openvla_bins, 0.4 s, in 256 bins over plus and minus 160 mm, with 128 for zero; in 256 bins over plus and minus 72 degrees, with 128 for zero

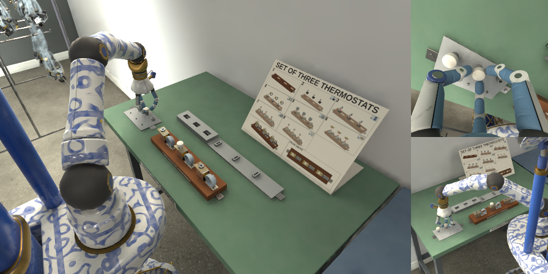R -258 -126 1186, 1 76 65, 61 51 -61, 28, tips 0 -23 146, 19 11 146, -18 11 146. Base. Camera 1559, -2 -76 -65

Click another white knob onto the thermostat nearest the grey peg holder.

128 128 128 128 128 128 12 128 133 129 125 127 129 131 126 129 128 128 128
